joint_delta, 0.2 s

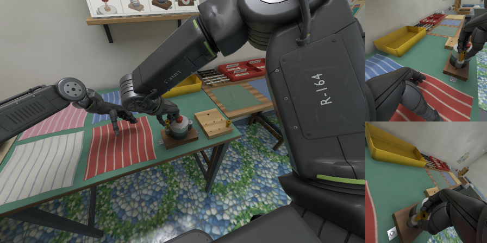R joints 134 8 -134 107 -77 78 -40, 485 -96 110, 0 0 -100, 48 -88 0, 14, tips 12 24 104, 20 51 105, 5 51 105, -8 35 47, -18 35 43. L joints 90 34 -90 81 113 -64 15, 536 51 85, -52 -23 -83, -72 63 28, 81, tips 13 10 103, 18 -89 104, 3 -90 105, -11 -90 102, -24 -88 86. Torso joints 595. Base. Head -20 45. Camera 130 -27 468, 66 -24 -71, -34 -94 0

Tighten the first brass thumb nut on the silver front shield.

R500499500497503500498501t500499500i500501500m500501500r500499501l500500500 B500500500 E500500
